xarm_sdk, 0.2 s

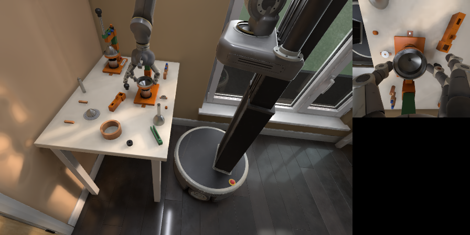R 504 104 888, 3 0 -100, 96 27 3, 82, tips 0 -57 176, 30 95 177, 0 48 178, -30 95 176. Base. Camera 113 766 1426, 18 -65 -74, -93 -35 8
arm.set_servo_cartesian([504.1, 104.1, 887.5, 178.1, 0.4, 105.8])
arm.set_gripper_position(456)
arm.move_thumb(0.0, -57.2, 175.8)
arm.move_index(30.3, 94.6, 176.6)
arm.move_middle(0.0, 47.9, 177.9)
arm.move_ring(-30.3, 94.8, 175.9)
base.move(0.0, 0.0, 0.0)

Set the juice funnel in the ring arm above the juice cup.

arm.set_servo_cartesian([504.1, 104.1, 887.4, 178.1, 0.4, 105.9])
arm.set_gripper_position(373)
arm.move_thumb(0.0, -43.2, 175.0)
arm.move_index(30.3, 95.1, 176.2)
arm.move_middle(0.0, 25.0, 174.0)
arm.move_ring(-30.3, 95.3, 175.9)
base.move(0.3, 0.0, 0.0)
